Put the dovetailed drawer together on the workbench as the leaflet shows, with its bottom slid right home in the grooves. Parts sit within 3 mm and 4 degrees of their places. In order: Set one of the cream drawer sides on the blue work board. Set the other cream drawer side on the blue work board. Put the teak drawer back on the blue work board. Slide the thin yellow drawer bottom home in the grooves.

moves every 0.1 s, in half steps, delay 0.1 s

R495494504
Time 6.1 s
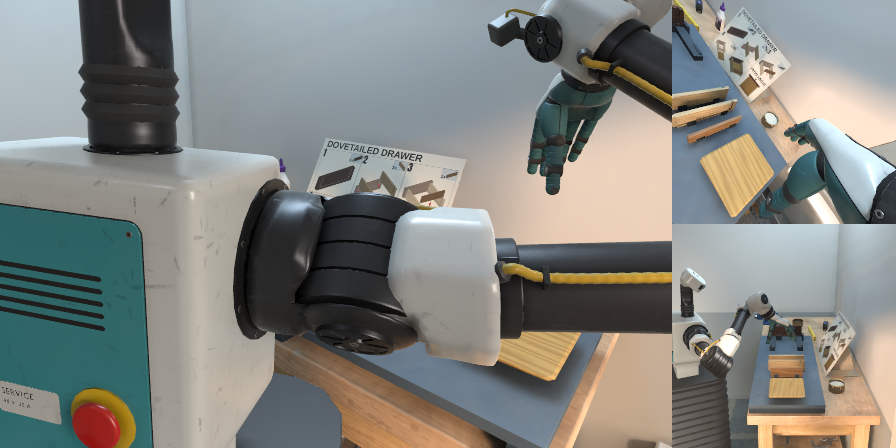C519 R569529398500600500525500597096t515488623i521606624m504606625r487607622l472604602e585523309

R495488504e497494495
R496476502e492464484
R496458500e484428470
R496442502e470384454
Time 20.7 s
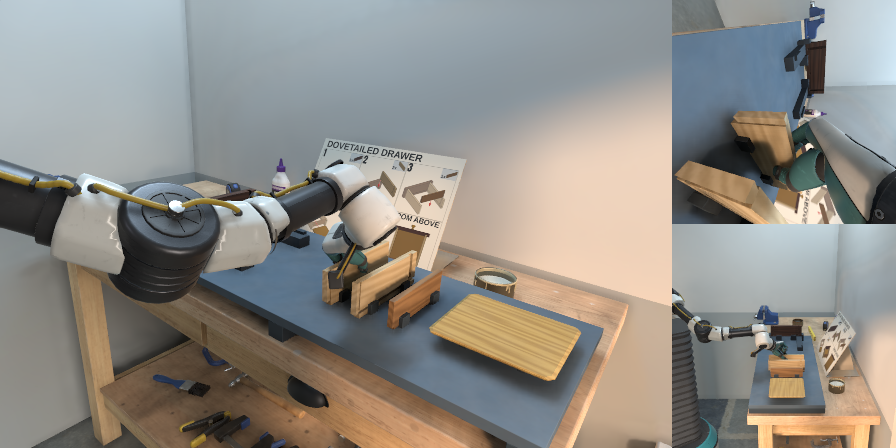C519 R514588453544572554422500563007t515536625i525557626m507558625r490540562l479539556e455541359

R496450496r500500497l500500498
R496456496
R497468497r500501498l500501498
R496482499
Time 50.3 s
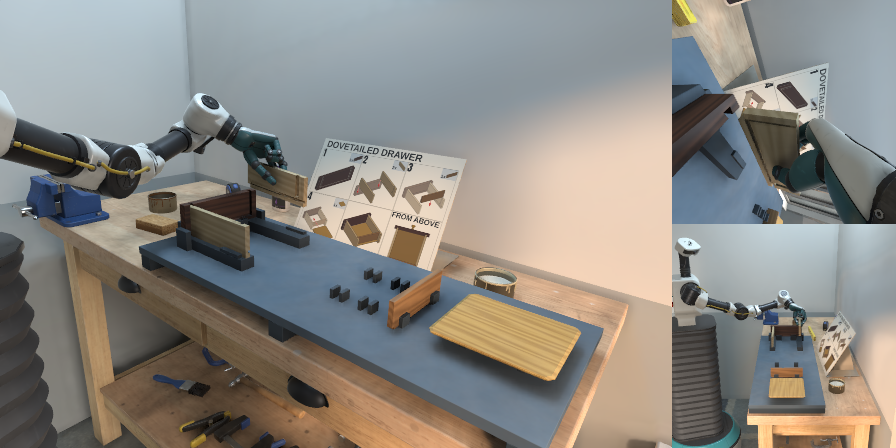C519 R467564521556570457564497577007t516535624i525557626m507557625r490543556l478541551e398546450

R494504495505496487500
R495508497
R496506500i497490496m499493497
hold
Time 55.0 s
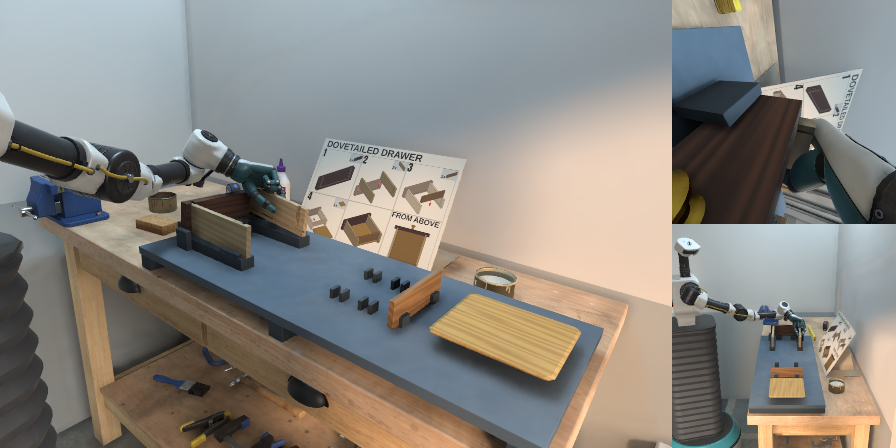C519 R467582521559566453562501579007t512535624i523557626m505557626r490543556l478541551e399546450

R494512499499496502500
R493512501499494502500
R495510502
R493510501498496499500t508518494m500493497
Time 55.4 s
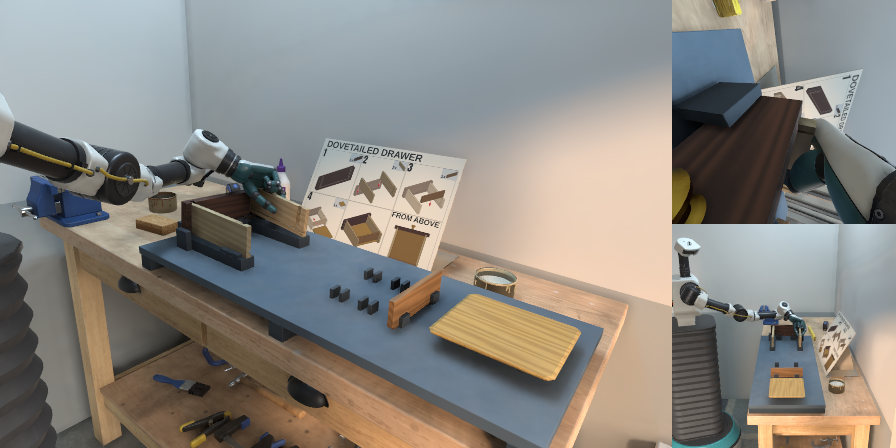C519 R467583522559568455560501580007t512535624i523556625m506557625r490543556l478541551e399548449

hold
hold
R494508499
R492502498t507529487i498486494m500489494l500500501
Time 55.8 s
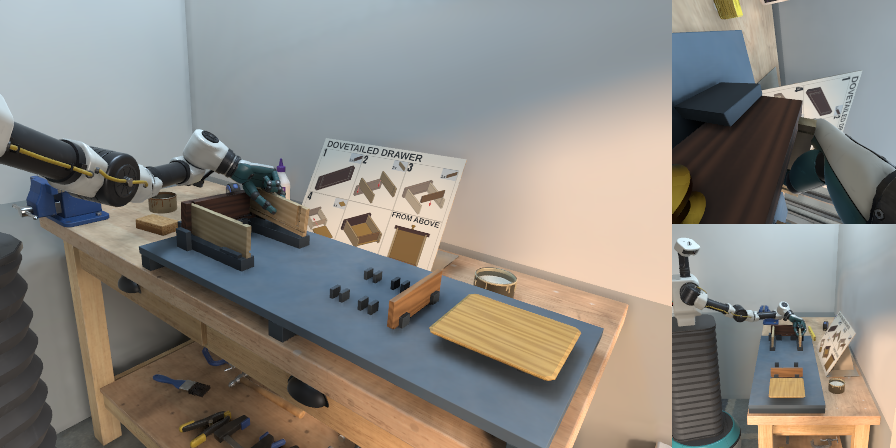C519 R467583522559567456559501580007t514534624i523556625m506556625r490543556l478541551e399548449

R493496496500500500500t506527489i498487495
R493496496t502509497i499496498m500496498l501500500
Rt499498500i499501500m499501500l500500499
Rt499496500i500503500m499504500
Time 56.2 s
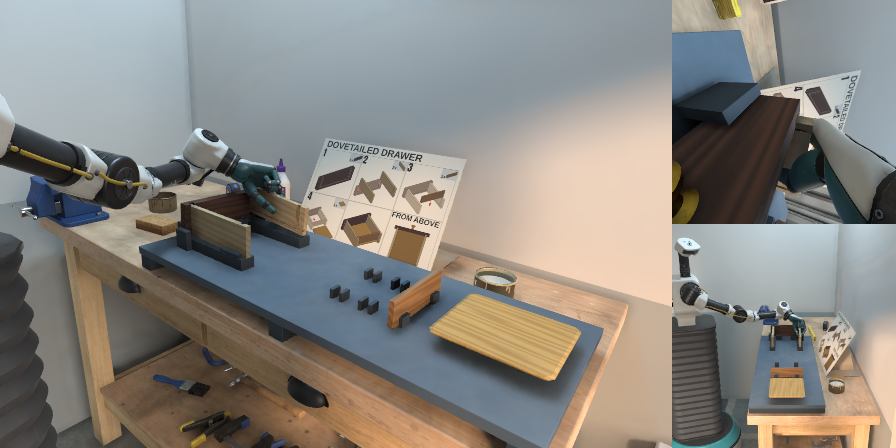C519 R467582522559568456560500580007t515534624i524556625m507556625r490543556l478541551e398549449

Rt500495500i500505500m499506500
Rt501493500i500509500m500509500r500498503l501499504
Rt501497500i500507500m500506500r500499503l501499503
Ri500504500r500498507l501498506
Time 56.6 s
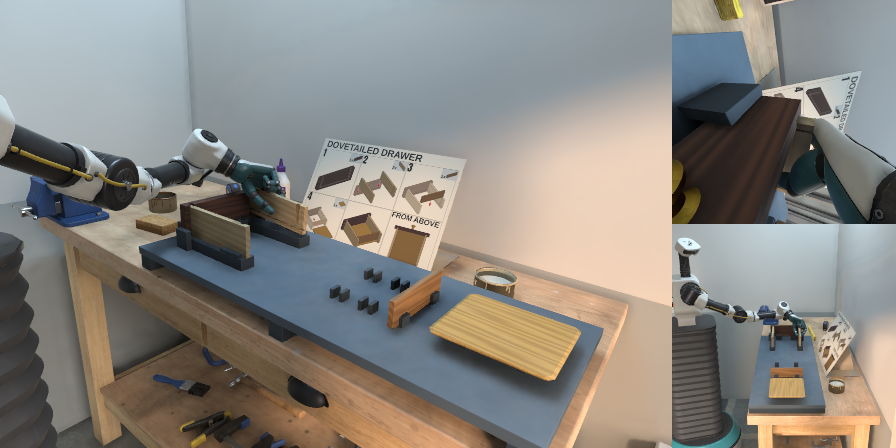C519 R466583522559568456559501580018t514529624i524562625m506562625r490543557l478541551e398549448

R496494500500500500500r500500504l500499503
R489480503504498505500r500500504
R482462509510498512500r500500502l500500502
R474448516514496516500r500500502l501499502
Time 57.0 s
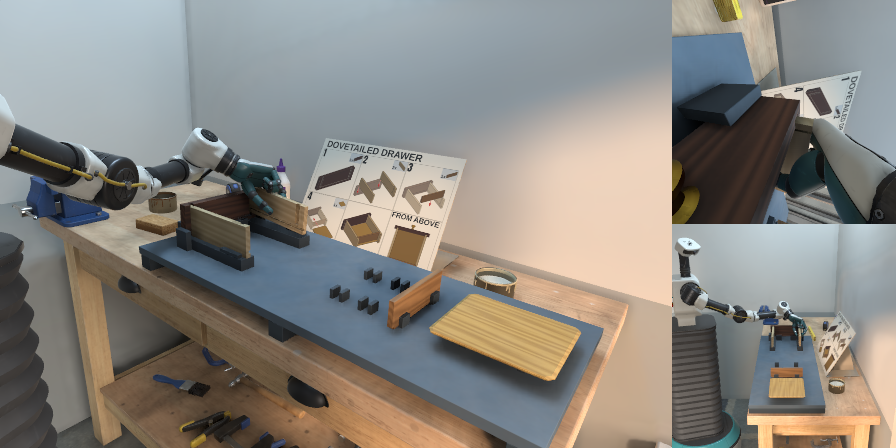C519 R466582522558569456559501581023t515528624i524566625m506566625r490541563l478539556e398549449

R467442521515496519500r500500502l501500502
R461442527514496521500l501500502
R460446529514496521500t500505500i500495500m501496500r500499501
R464454522513496518500r500499501l500500501
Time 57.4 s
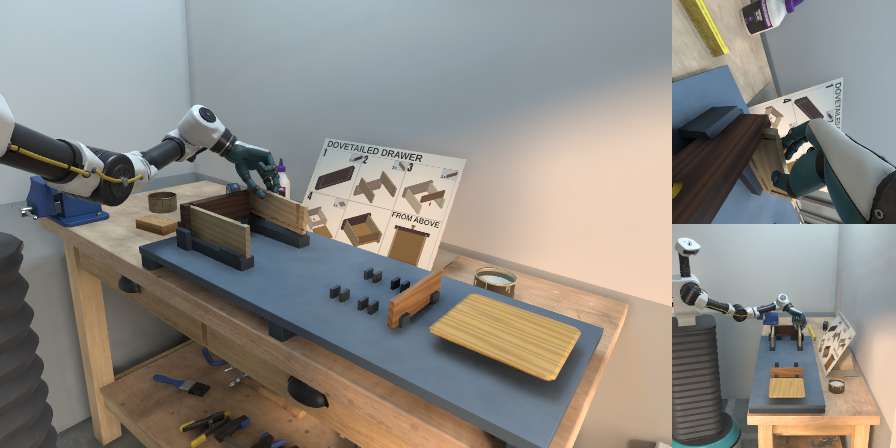C519 R460573526550579465557500582023t515528624i524566625m506566625r490541565l479539559e396547450

R469468511511498514500t500505500i500495500m500496500
R478478504510498512500t500504500i500495500m500496500
R484486501506498510500t500504500i500495500m500496500
R489492499504500506500t500504500i500495500m500496500
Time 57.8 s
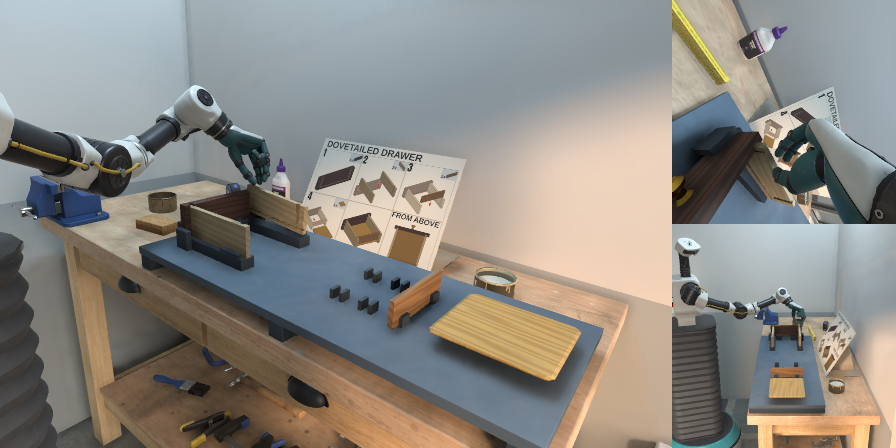C519 R454566530541587473555500583011t515534624i524559626m506560625r490540566l479539560e394545451

Rt500504500i500494500m500495500
R494494499t500504500i500494500m500495500
Rt500504500m500495500
R496496498t500505500m500495500
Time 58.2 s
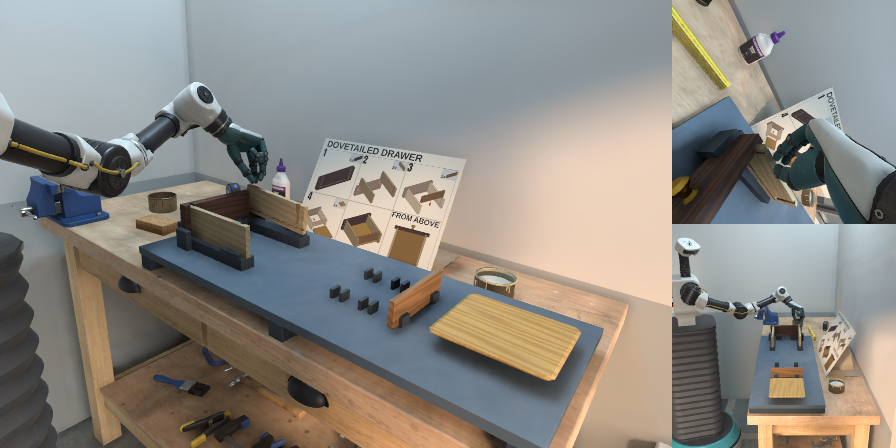C519 R453566530539588474555500583001t515538624i524553626m507555625r490540566l479539560e394544452

Rt500504499i499497499m500498499
Rt502517493i497491496m499492496r500500498l500501498
Rt504530485i495484493m498486492r500500497l501500497
Rt503523490i497488495m499489495l501501497
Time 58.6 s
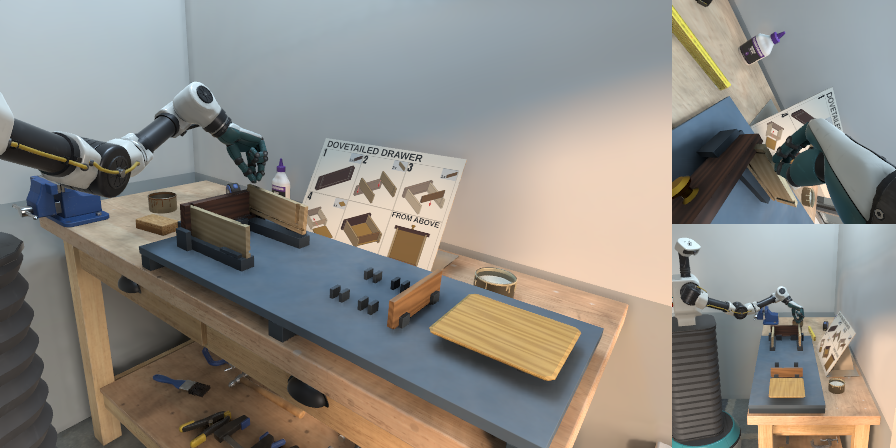C519 R453566530539588474555500583000t515542624i523550625m506551625r490540566l479539559e394545452

R497500501t502513495i497494497m499494497r500500497l501501497
R496506503t500503499i497500500m498499500r500500497l501500498
R498512504t500500499i499500500m498501500r500500497l500500498
R496512503r500500497l500500498
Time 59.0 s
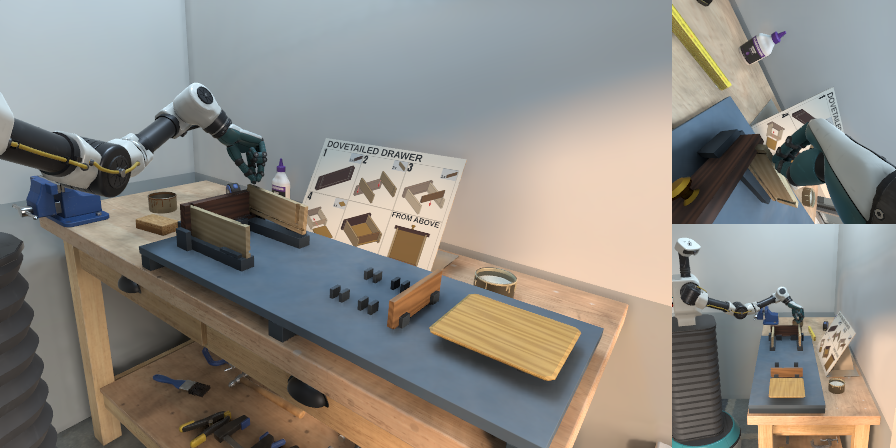C519 R453566531539588474555500583000t515544624i524550625m506550625r490540562l479540556e394544452

R497512501r500501498
R496518498
R496522498m500499500r499501500l500500501
R495524497i501501500r499501501
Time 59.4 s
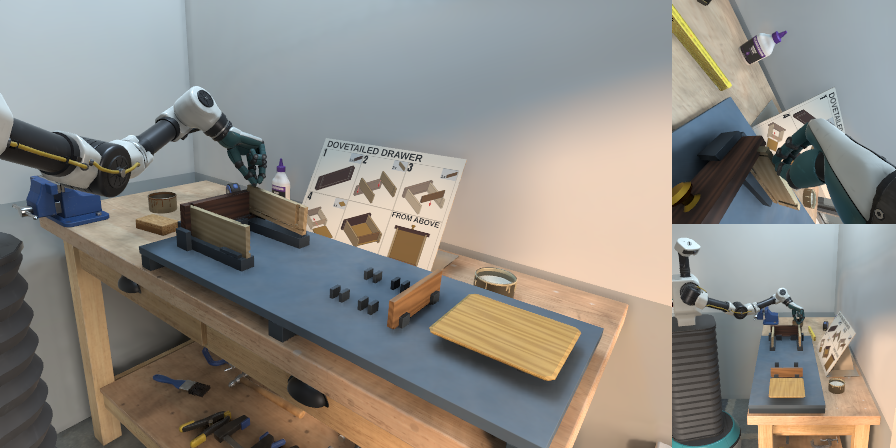C519 R453568531540588475556499583000t514542623i523548625m505551625r491541559l479540554e394544452

R495526497
hold
hold
hold
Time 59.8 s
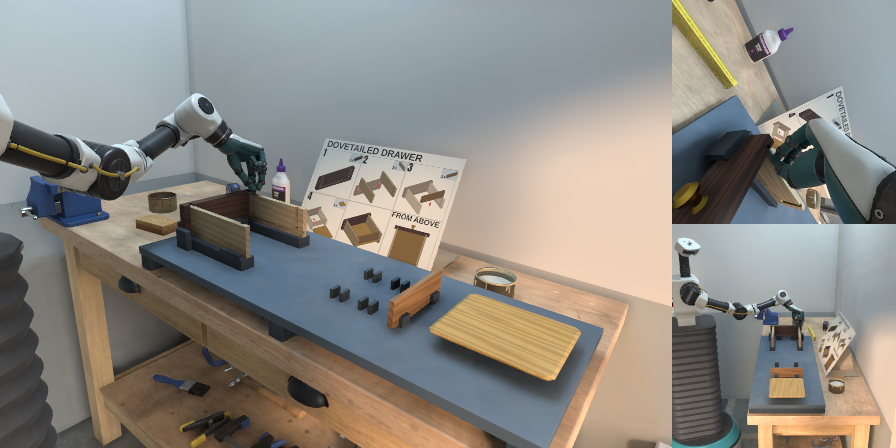C519 R453572531539588474555500583000t515542623i525550625m505551625r490541560l479540555e394546451

Ri499499500m501499500
hold
hold
R499502497
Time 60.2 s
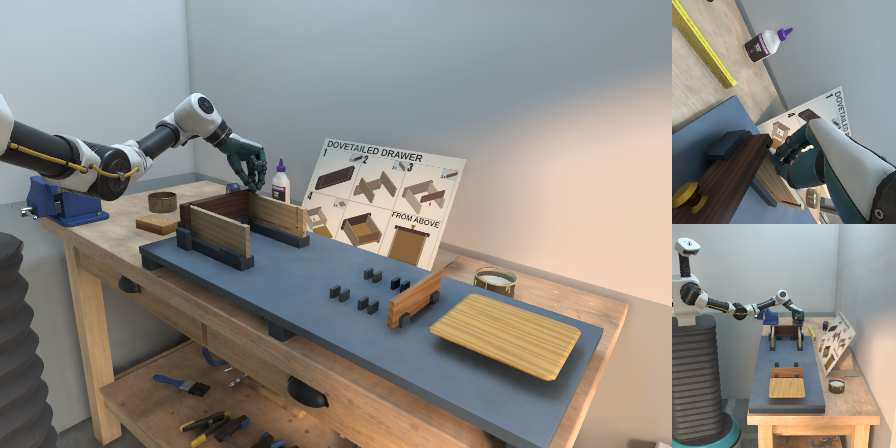C519 R452572531539588474555500583000t515542623i524551626m506551625r490541560l479540555e394546451

R499506497
R499508497
R497506496
hold
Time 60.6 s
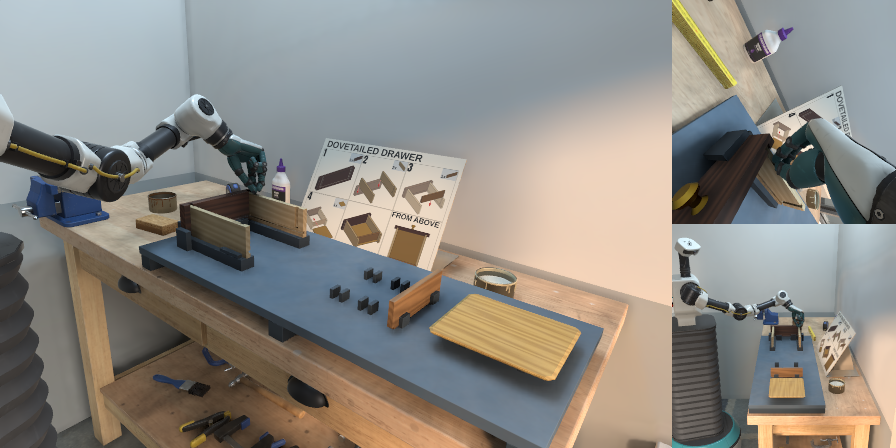C519 R453572531540588474555500583000t515542623i524550625m506551625r490541560l479540555e394546451

Rm500499499
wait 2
R506488492t500501500i500501500m500501500r500500501
R519474485t500494501i501508501m500507501r500500502l500500502
R537470472496498494500t500487501i500513501m500513501r500499505
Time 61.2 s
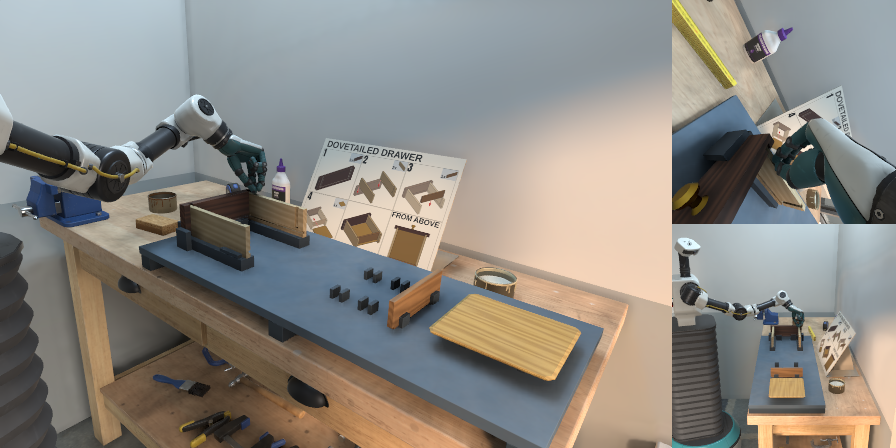C519 R453572531539588474555500583000t515542623i524550626m507551625r490541560l479540555e394546451

R550482458493496487500t500485500i501514500m500514500
R560498448489496483500t500490500i500510499r500499503l500500502
R564504445488496480500r500500502
R560516448488498480500i499502500r500500501
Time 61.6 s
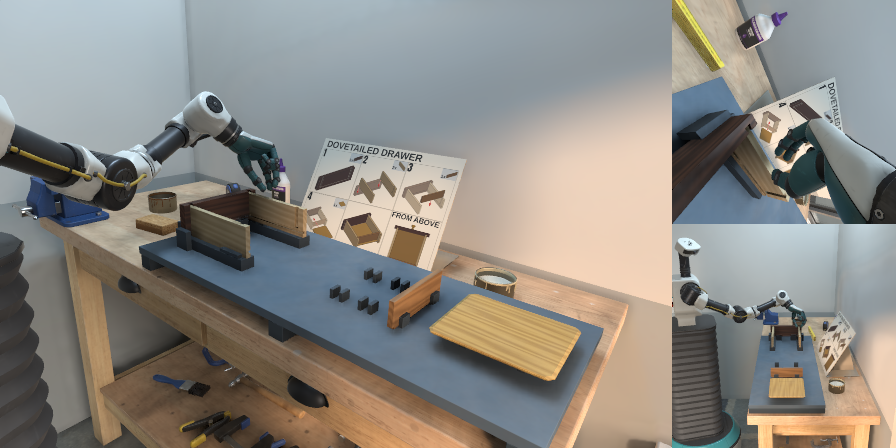C519 R463569524545584471554500584021t515528624i525564626m507565625r490540565l478540557e398550448

R550528456490498484500l501500501
R532538472494498490500
R516540486
R506532496l500499501
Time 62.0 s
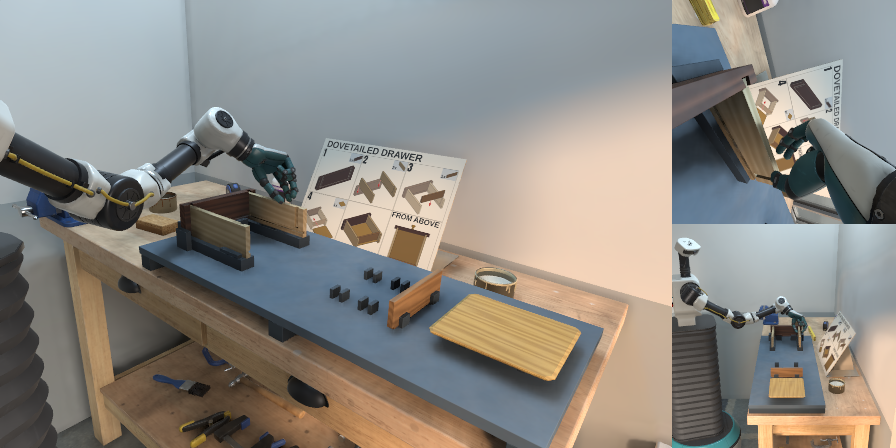C519 R474574515555577467552500585025t515527624i524566626m507566625r490540566l479540559e402557443

R505518503
hold
R501498503
hold
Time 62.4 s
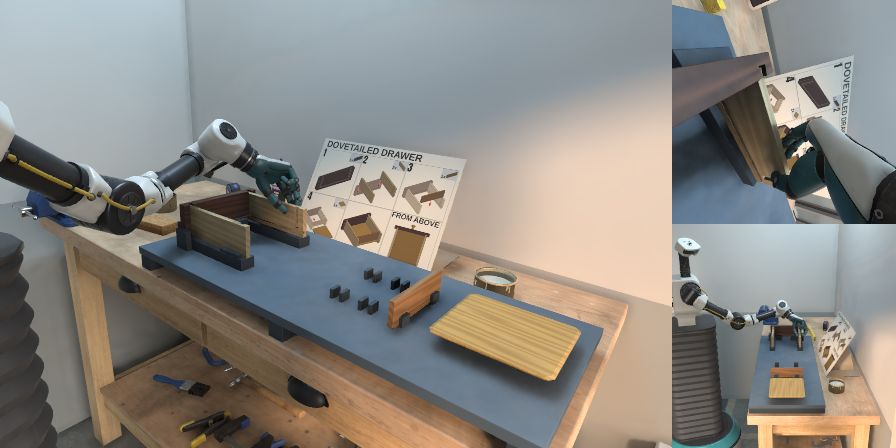C519 R476579515555577467552500585025t515527624i524566626m507566625r490540566l478539559e403558442

hold
R498496499
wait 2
R499496502
hold
R499496502
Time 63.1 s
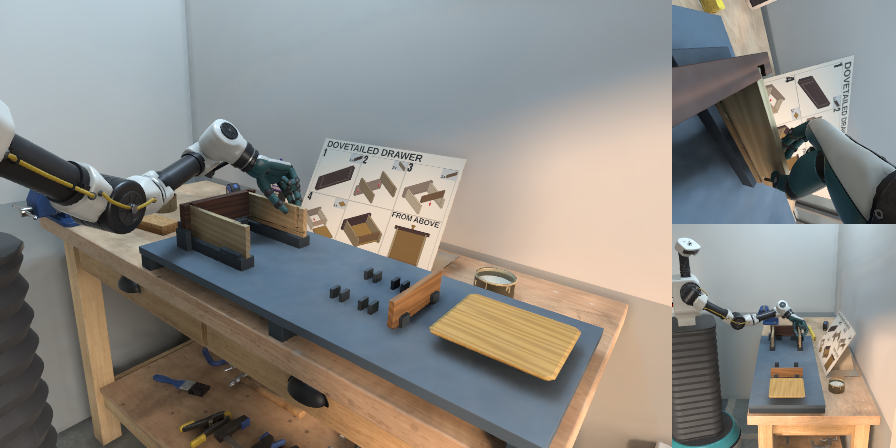C519 R476579516555577467552500585025t515527624i524566626m507566625r490540566l478539559e403558442

hold
R496492495t500502501
R493484492t500499501i500503500m500503501
R492464494m500503500
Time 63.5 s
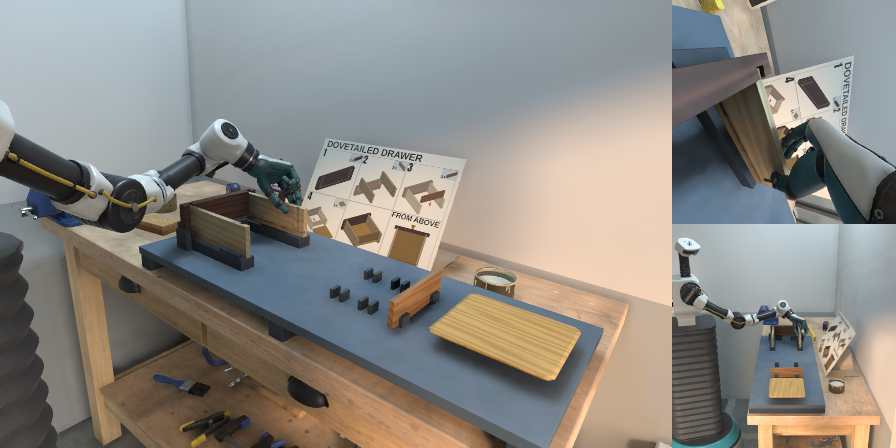C519 R476579516555577467552500585025t515526625i524566626m507566625r490540566l478539559e403558442

R496442495t500498500
R505426487500494500500
R516426472499488497500t500499499
R534452447499476497500
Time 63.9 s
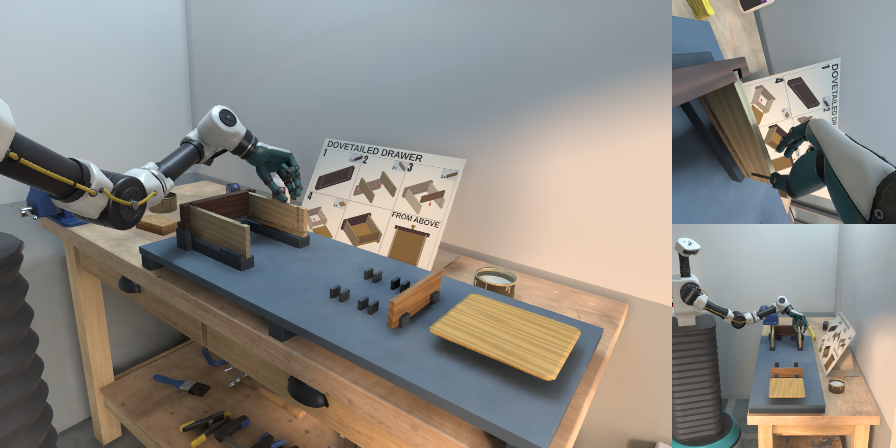C519 R476570515555577468551500586029t515525625i524569626m507569625r490540566l478539559e403556443

R547482430499468497500
R557498419500464496500
R561498419502462496500
R560496423502462496500
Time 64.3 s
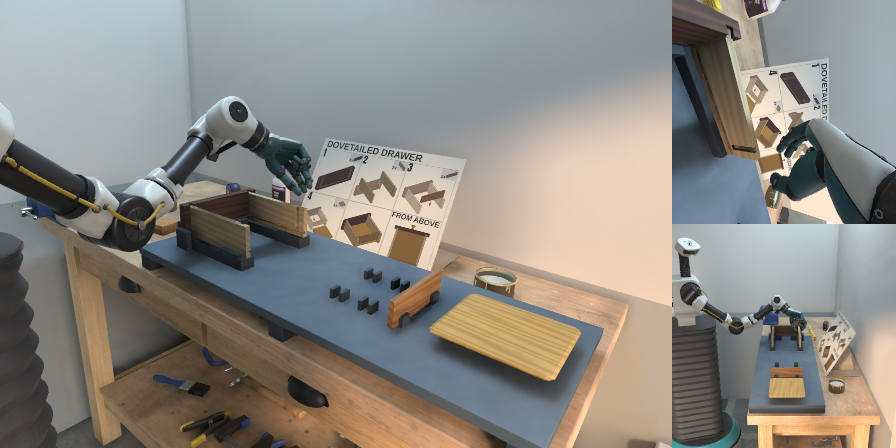C519 R485565503562575479533499594030t515524624i524569626m507569625r490540566l478539559e410565433

R559496424500462496500
R559496424500462496500
R561496424500460496500
R561500424502460496500
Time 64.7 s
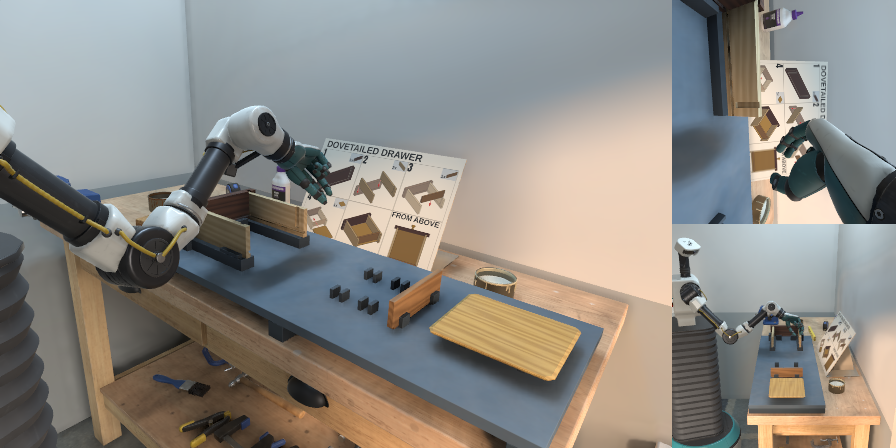C519 R499565487568573499504498600030t515524624i524569626m507569625r490540566l478539559e432571407

R562508422502462496500
R562522422501462498500
R560532423501462498500
R558534422501462498500
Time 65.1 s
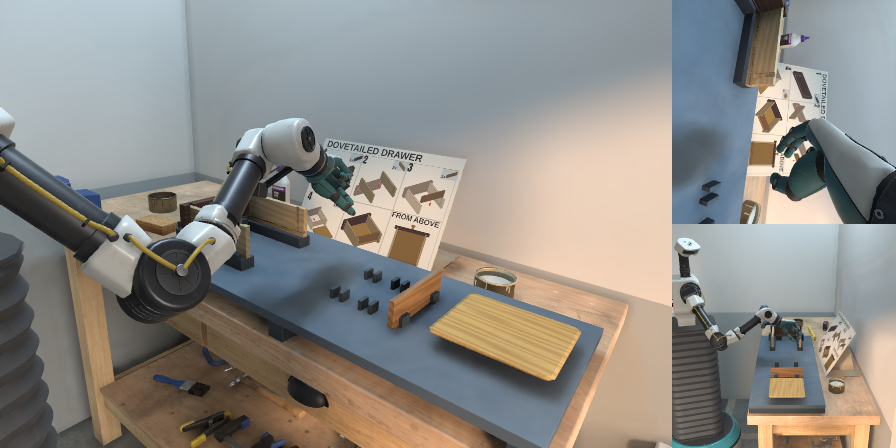C519 R510567475569571515481498598030t515524624i524569626m507569625r490540566l478539559e447565383

R557530424501464498500
R552520430501468498500
R544512435503472499500
R540506439501474498500
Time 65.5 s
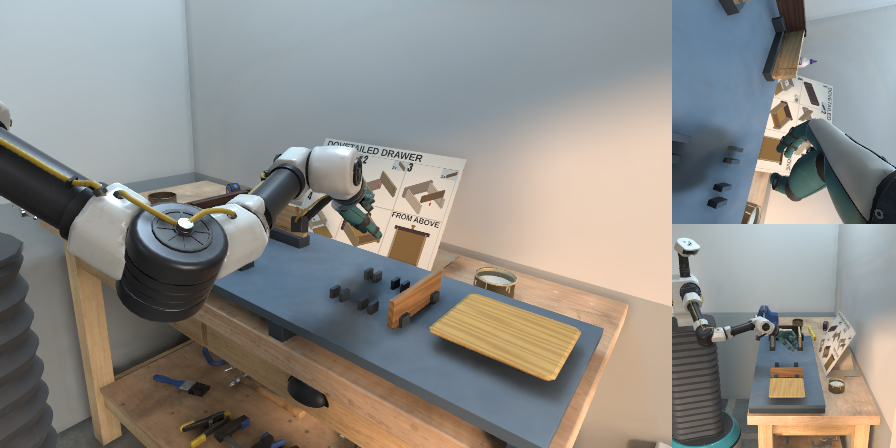C519 R521573461564570531457499590030t515524624i524569626m507569625r490540566l478539559e458544358

R538506439501476498500
R534506439501476498500
R532504438501474498500
R534504430501470498500
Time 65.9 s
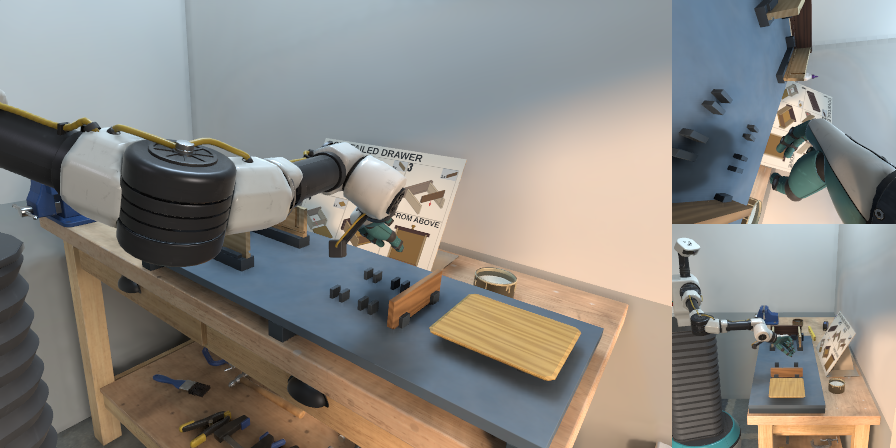C519 R529575449559569542443499582030t515524624i524569626m507569625r490540566l478539559e463527352

R536504422501466498500
R530506428501470498500
R519506445501476498500
R506504467500486500500
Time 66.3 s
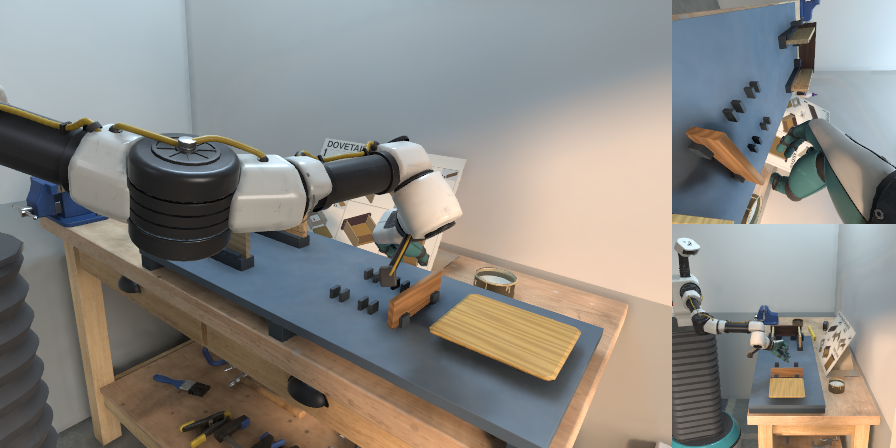C519 R537576435551567554427500569030t515524624i524569626m507569625r490540566l478539559e463528355

R498502486498492499500
R494500495498498499500
hold
hold
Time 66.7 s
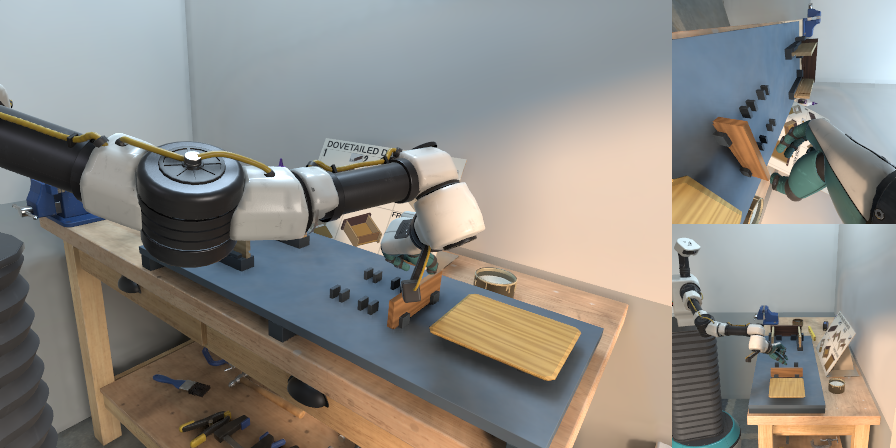C519 R538578431547567558423500563030t515524624i524569626m507569625r490540566l478539559e463530359

hold
R496496500
hold
R496502500
R497520501
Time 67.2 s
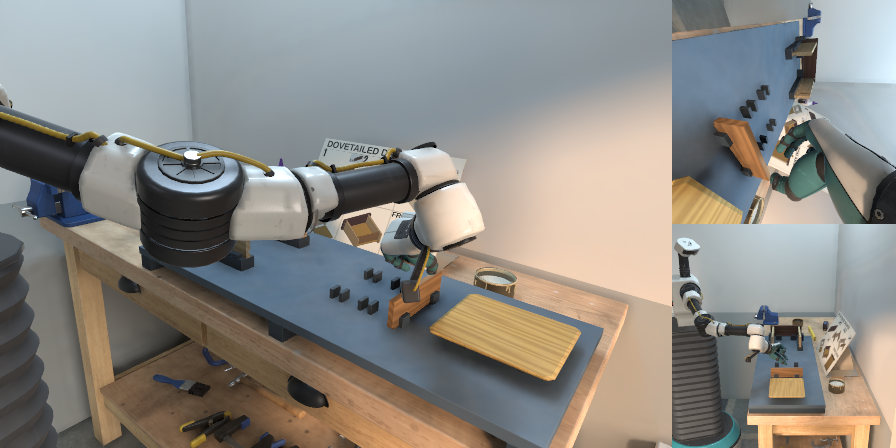C519 R538578431547567557423500564030t515524624i524569626m507569625r490540566l478539559e463530359

R501540503
R502552505
R502552505
R499544506
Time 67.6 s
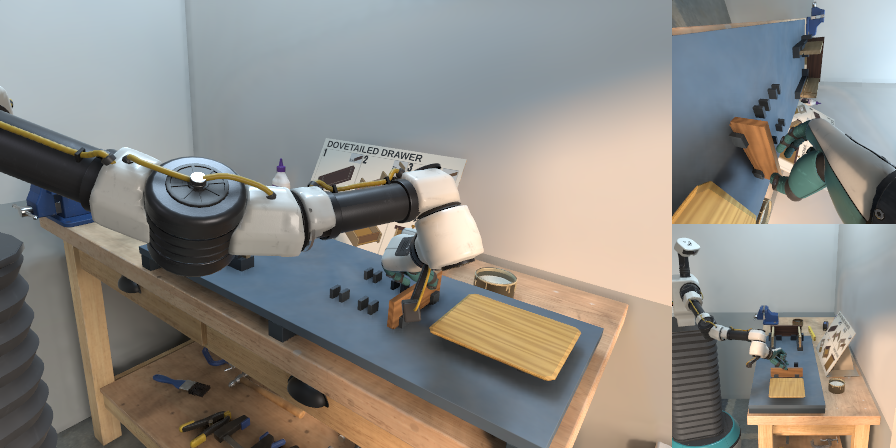C519 R540588432547567558423500564030t515524624i524569626m507569625r490540566l478539559e463537366

R496530503
R495514502
hold
hold
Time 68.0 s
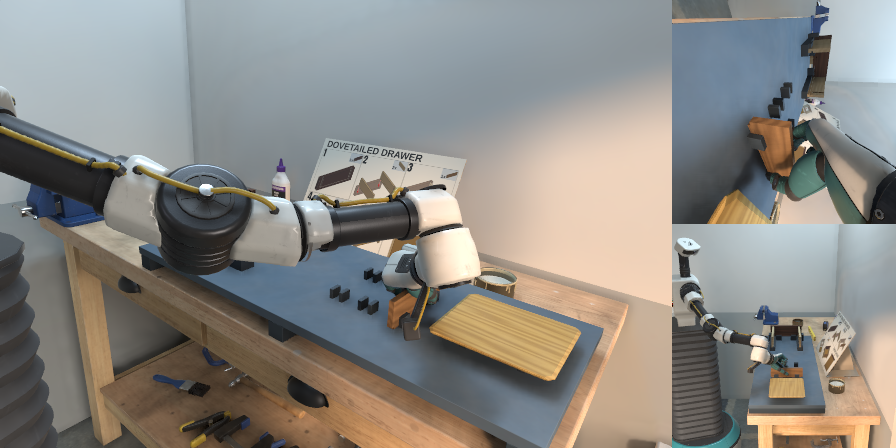C519 R540592432547567557423500564030t515524624i524569626m507569625r490540566l478539559e463539371

hold
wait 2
R489494499
hold
hold
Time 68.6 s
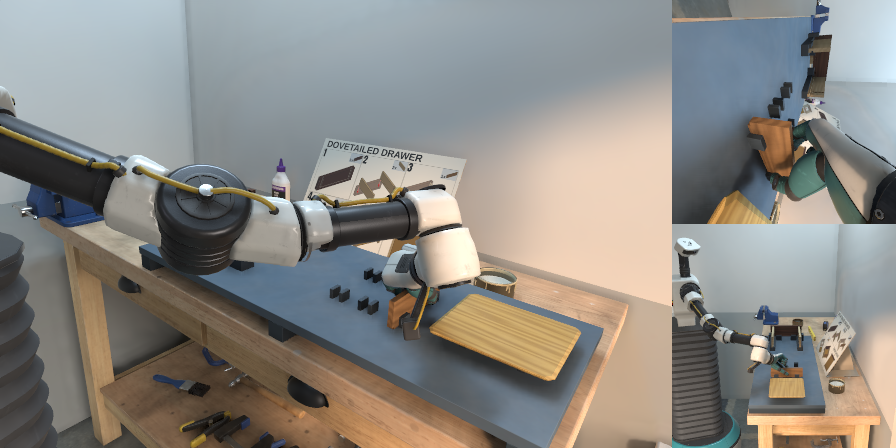C519 R540592432547567557423500564030t515524624i524569626m507569625r490540566l478539559e462539370

hold
hold
Rt500504500i500494500m500496500
hold
Rt500504500i500494499m500496500
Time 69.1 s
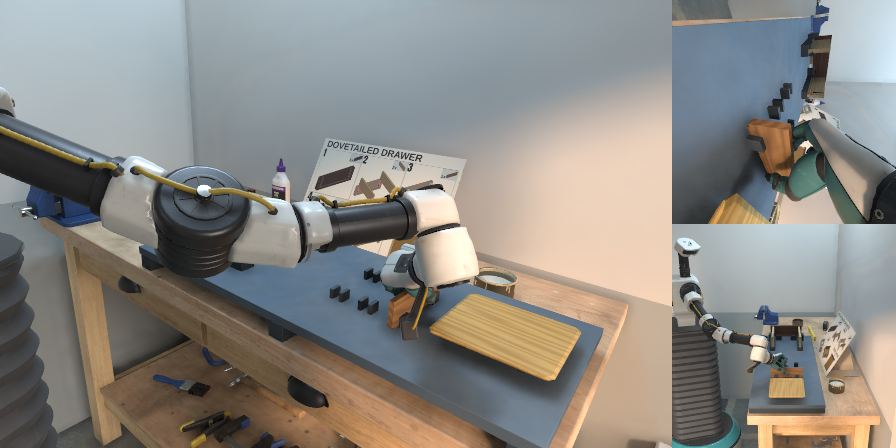C519 R539592432547567557423500564029t515525624i524568626m507568625r490540566l478539559e462539369

Rt500504500i500494499m500496500
Ri500495500m500496500
Rt500504500m500496500
Rt500504500i500496500m500496500
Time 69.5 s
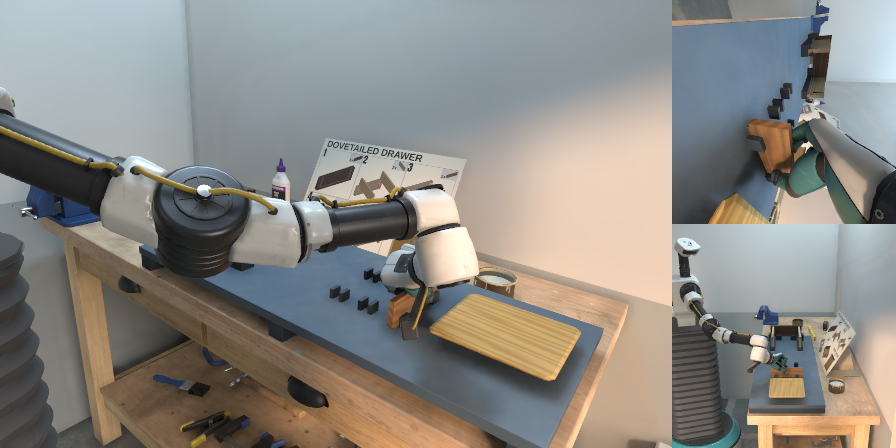C519 R539592432547567557423500564017t515530624i524560625m507563625r490540566l478539559e462539369

Rt500504500i500495500m500496500
Rt500504500i500499500m500495500
Rt500504500m500495500
Rt500502500m500495500
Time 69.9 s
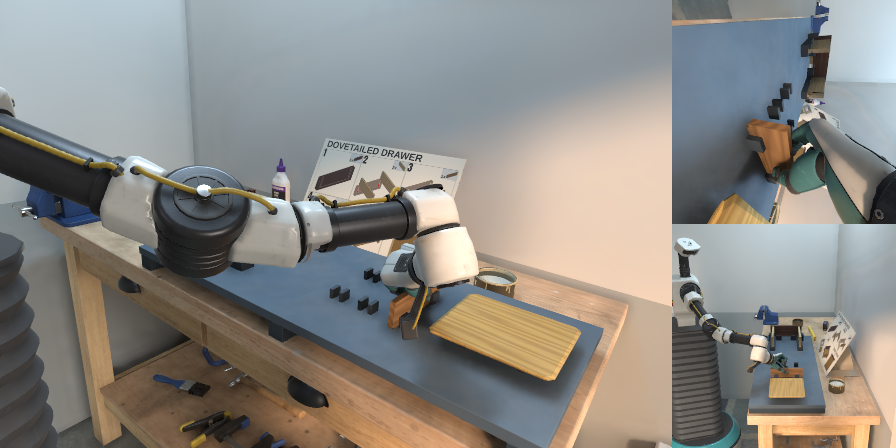C519 R539592432547567557423500564008t515534624i524558626m507557625r490540566l478539559e462539369

Rt500504499i499495499m500498499
Rt501510496i498491497m499496497r500500497l501500498
Rt502517494i498489497m499493496
R494490499m499493496r500500497l501501497
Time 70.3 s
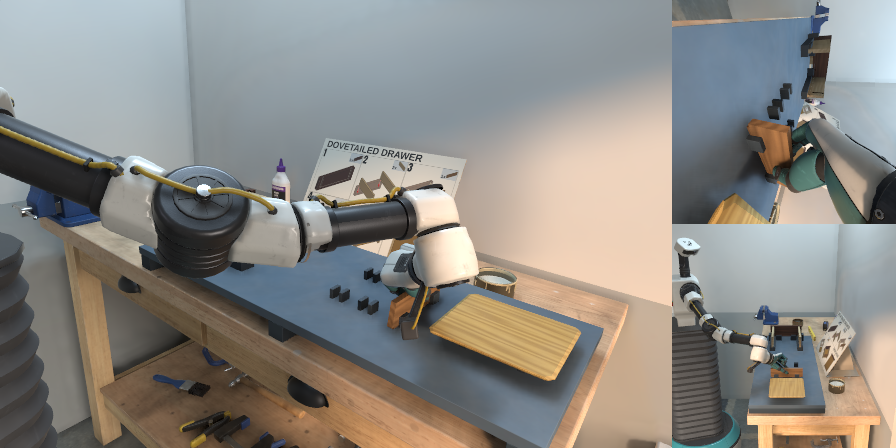C519 R539592432547567557423500564006t515535624i524557626m507557625r490540566l478539559e462539369

R494478499m499492496r500500497l501501497
R495466497i498490496r500500497
R495454497r500500497l500500498
R494450499t501516494m500493497r500500497l500500498
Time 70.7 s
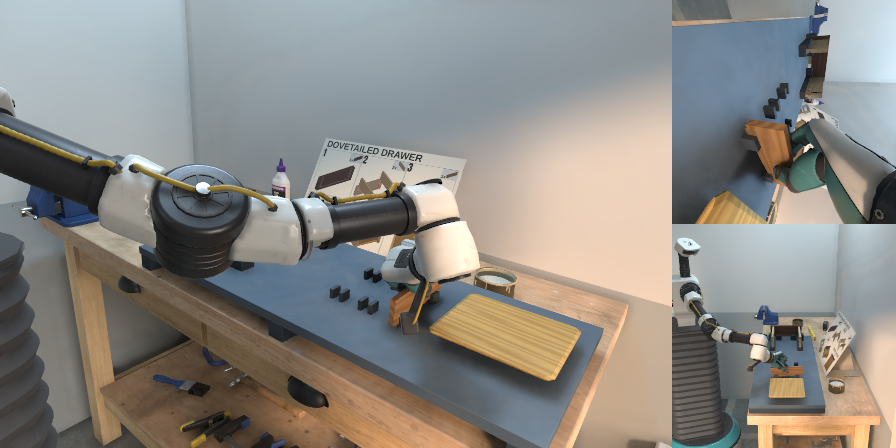C519 R539589432547567557423500564005t515536624i524556626m506556625r490540562l479540555e463538367

R494454499
R493466501r500501497l500501498
R494480499
hold
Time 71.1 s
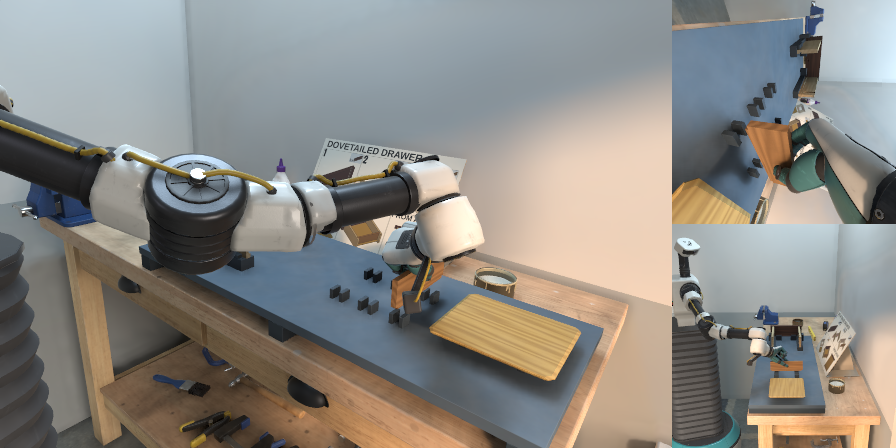C519 R539582432547567557423500564005t515536624i524556626m506556625r490540559l479540553e463534363

R496494500r500501499l500501499
hold
hold
R482480518r499501499l500500499
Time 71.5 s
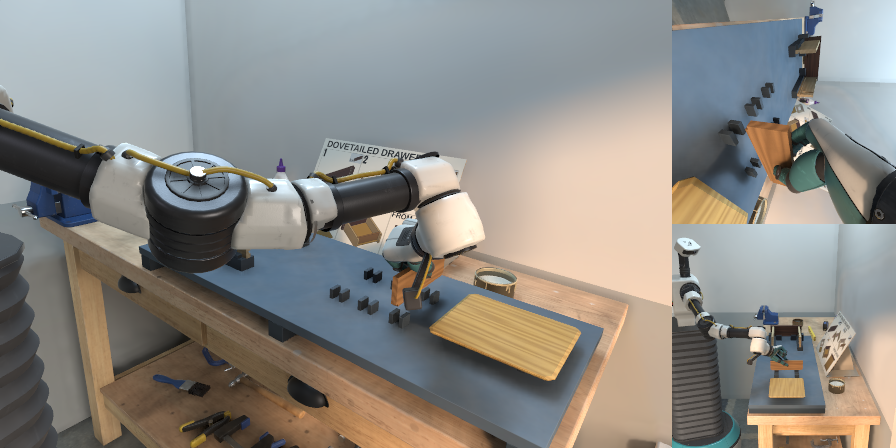C519 R539581432547567557423500564005t515536624i524556626m506556625r490542557l478542552e463534363

R469462538
R454446560497500496500
R442446569
R429452574497500496500
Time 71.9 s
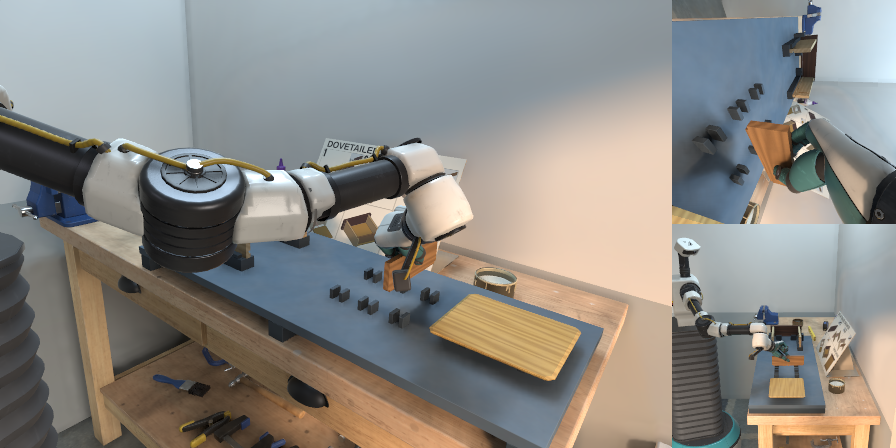C519 R534574441548567556423502564005t515536624i524556626m506556625r489542556l478542551e463530358

R420464574
R414480573497500496500
R410490571
R406496569497500496500
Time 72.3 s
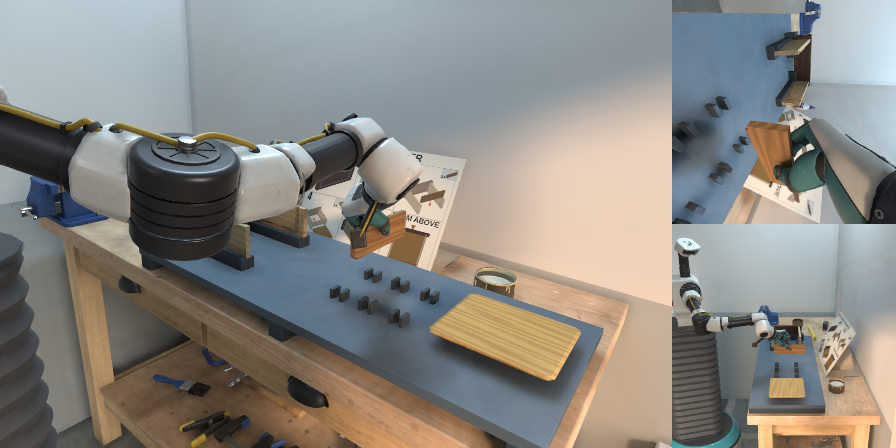C519 R519569455550567555423505564005t515536624i524556626m506556625r489542556l478542551e463528354

R406496566
R403498567497500496500
R406494566
R406490566497500496500
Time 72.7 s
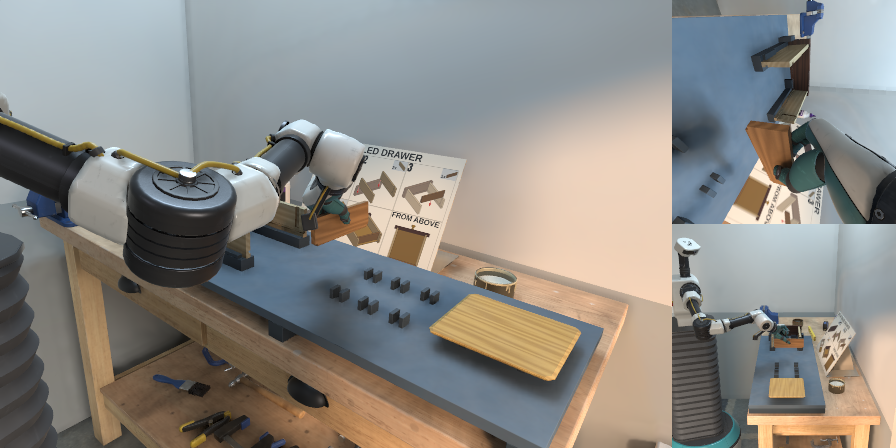C519 R503569466551567554423507564005t515536624i524556626m506556625r489542556l478542551e461537357

R406484565497500496500
R405480564497500496500
R406476562497500496500
R409476559497500496500
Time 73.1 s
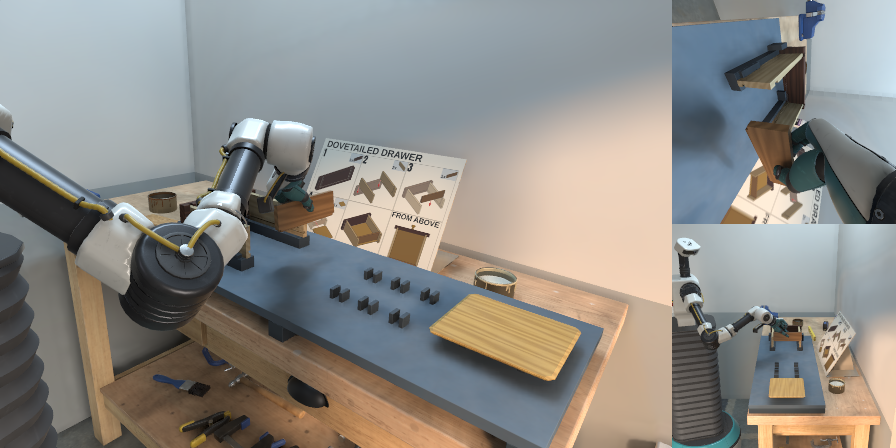C519 R485567479552567553424509564005t515536624i524556626m506556625r489542556l478542551e452558372

R415478557497502496500
R433488544
R454500528
R476506512
